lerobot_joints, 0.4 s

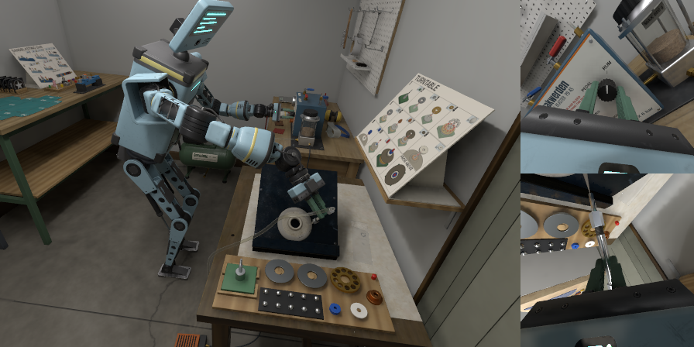R joints 119 52 -120 61 54 -43 -86, 695 -603 203, 60 -48 -64, 76 60 27, 12. L joints 38 39 -13 92 -5 -11 -14, 663 400 194, 100 -6 1, -3 -51 -86, 32. Torso joints 443. Base. Camera 472 -1318 756, 1 86 -51, 100 3 8
{"right_j1.pos": 119.0, "right_j2.pos": 52.4, "right_j3.pos": -119.7, "right_j4.pos": 61.2, "right_j5.pos": 54.4, "right_j6.pos": -42.6, "right_j7.pos": -85.7, "right_grip.pos": 11, "left_j1.pos": 37.9, "left_j2.pos": 38.8, "left_j3.pos": -13.4, "left_j4.pos": 91.6, "left_j5.pos": -4.6, "left_j6.pos": -11.0, "left_j7.pos": -14.1, "left_grip.pos": 29, "t1.pos": 442.5, "forward.pos": 0.0, "left.pos": 0.0, "turn_left.pos": 0.0}

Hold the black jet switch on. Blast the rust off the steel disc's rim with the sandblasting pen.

{"right_j1.pos": 119.3, "right_j2.pos": 52.2, "right_j3.pos": -119.5, "right_j4.pos": 61.5, "right_j5.pos": 54.4, "right_j6.pos": -43.1, "right_j7.pos": -85.8, "right_grip.pos": 6, "left_j1.pos": 36.7, "left_j2.pos": 33.9, "left_j3.pos": -7.7, "left_j4.pos": 91.7, "left_j5.pos": 15.5, "left_j6.pos": -11.6, "left_j7.pos": 4.2, "left_grip.pos": 20, "t1.pos": 442.4, "forward.pos": -0.1, "left.pos": -0.2, "turn_left.pos": 0.0}
